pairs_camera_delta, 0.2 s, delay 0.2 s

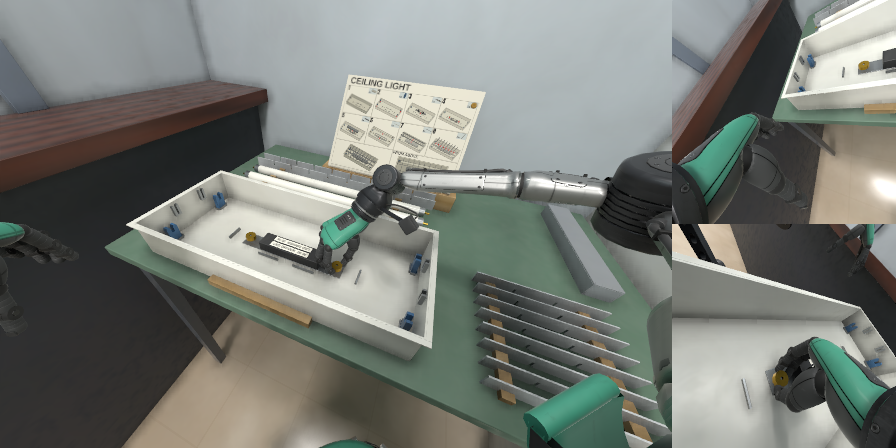R 4 94 521, -5 76 65, -93 21 -31, 17, tips 13 32 124, 25 64 126, 6 64 124, -10 40 59, -21 40 54. L -409 86 313, -6 76 65, 32 63 -70, 96, tips 15 12 123, 21 -106 124, 4 -106 125, -13 -107 122, -28 -104 102. Base. Head -19 31. Camera 434, 6 -75 -65

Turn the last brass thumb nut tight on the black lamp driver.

R: position x=+1 y=+2 z=-2 rotation rx=-2.2 ry=+29.4 rz=+25.7 grip=-15 thumb thumb_x=+5 thumb_y=+19 thumb_z=-6 index index_x=-2 index_y=-12 index_z=-3 middle middle_x=+0 middle_y=-8 middle_z=-3 ring ring_x=+0 ring_y=+1 ring_z=-3 little little_x=+0 little_y=+1 little_z=-2 | L: position x=+0 y=+0 z=+0 rotation rx=+0.0 ry=-0.1 rz=+0.1 | base forward=+0 left=+0 turn_left=+0.0
